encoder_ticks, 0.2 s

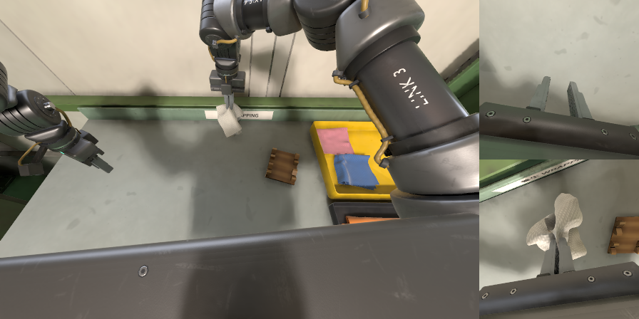R joints 113 -10 -129 61 -61 40 -5, 612 -12 201, 1 0 -100, -18 -98 0, 3. L joints 123 60 -121 131 -78 10 129, 394 387 182, 0 0 -100, 47 88 0, 31. Torso joints 722. Base. Head -5 58. Camera 119 -6 603, 53 -5 -85, -9 -100 0
3337,1930,583,2747,1351,2500,1988,3,3443,2732,670,3536,1158,2163,3518,31,722,0,0,2048,1990,2707

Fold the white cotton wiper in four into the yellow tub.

3337,1930,583,2747,1352,2500,1987,0,3443,2732,670,3536,1158,2163,3518,31,722,0,0,2048,1989,2707
